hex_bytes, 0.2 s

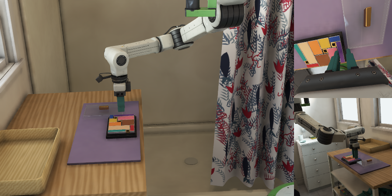R -138 721 1619, 0 100 0, -3 0 100, 23. Base. Camera 792, -1 39 92, 100 4 0

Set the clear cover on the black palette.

98996E7C080180481CA85800800800
